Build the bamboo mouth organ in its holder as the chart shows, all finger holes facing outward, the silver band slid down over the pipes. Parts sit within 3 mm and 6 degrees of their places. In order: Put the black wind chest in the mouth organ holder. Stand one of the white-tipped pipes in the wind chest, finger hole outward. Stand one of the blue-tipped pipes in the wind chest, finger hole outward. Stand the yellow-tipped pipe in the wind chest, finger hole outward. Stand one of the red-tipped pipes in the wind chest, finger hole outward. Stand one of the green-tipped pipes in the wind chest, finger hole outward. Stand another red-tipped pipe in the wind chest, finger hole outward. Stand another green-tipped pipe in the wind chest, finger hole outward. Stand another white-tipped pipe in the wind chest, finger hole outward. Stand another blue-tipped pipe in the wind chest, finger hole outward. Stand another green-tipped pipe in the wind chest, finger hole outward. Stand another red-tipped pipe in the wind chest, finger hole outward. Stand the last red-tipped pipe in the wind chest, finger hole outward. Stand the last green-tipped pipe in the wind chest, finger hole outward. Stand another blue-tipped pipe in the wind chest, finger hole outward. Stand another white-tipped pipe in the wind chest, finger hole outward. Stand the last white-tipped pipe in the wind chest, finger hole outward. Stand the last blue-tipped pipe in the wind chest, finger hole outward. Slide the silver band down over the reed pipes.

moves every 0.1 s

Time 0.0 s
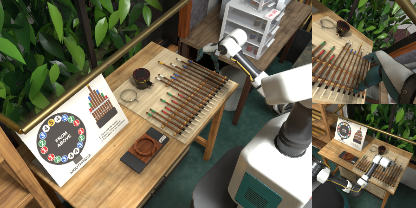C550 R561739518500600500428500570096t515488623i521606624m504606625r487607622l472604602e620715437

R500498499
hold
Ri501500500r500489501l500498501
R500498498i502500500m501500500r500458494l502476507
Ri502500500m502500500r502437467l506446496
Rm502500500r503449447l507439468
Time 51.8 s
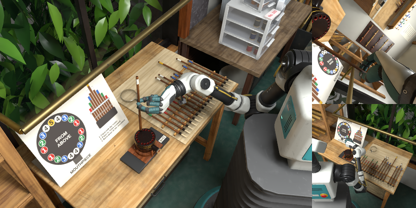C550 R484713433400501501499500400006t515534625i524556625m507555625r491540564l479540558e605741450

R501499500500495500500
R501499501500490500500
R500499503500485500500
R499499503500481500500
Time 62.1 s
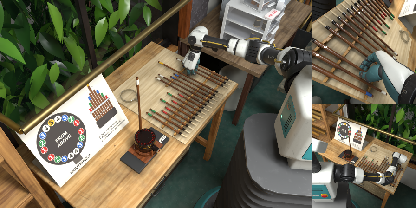C550 R551777545522593528443536426004t515537624i523556625m507556626r490541558l478541552e609705499

R500474498
R495470494499499502500
R488472488498496504500r499501499
R479475480496491508500
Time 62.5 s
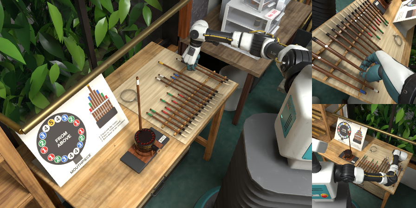C550 R549766543518594528444533424004t515537624i523556625m507556626r490542556l478541551e613698503

R471477473494487511500
R467477469492484514500
R468477468492483515500
R471477468492483516500
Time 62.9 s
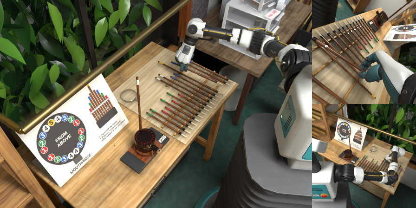C550 R535757531495598520458516411004t515537624i523556625m507556626r490542556l478541551e612696504

R472477468492484516500
R474477468492484516500
R476478467493484516500
R478478467493484516500
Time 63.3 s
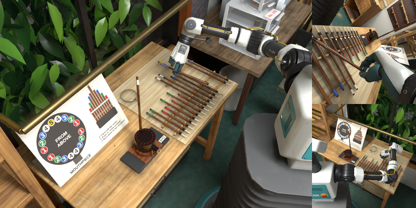C550 R522748517469595505479498402004t515537624i523556625m507556626r490542556l478541551e610696504

R479477467493484517500
R480476466492484517500
R481477465492485517500
R482477465493485518500
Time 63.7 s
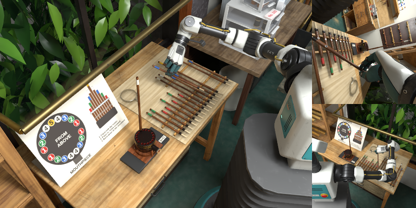C550 R513738502448584485504485401004t515537624i523556625m507556626r490542556l478541551e606698502

R484477465493486518500
R486476465493486518500
R487476465493486518500
R488475464493486518500
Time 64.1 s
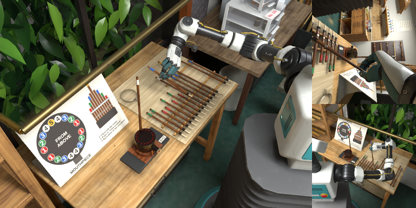C550 R506728487433566466529480406004t515537624i523556625m507556626r490542556l478541551e602701500

R489475463493486519500
R490476464493486519500
R491476464493487519500
R492475463492487519500
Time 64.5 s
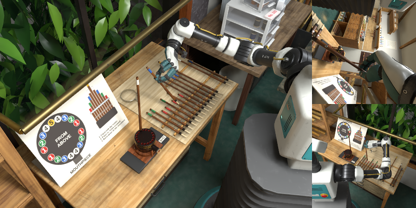C550 R501718471427542446552482416004t515537624i523556625m507556626r490542556l478541551e596705496

R493475462492487519500
R494475462493488519500
R494475462493488519500
R495476463493489518500
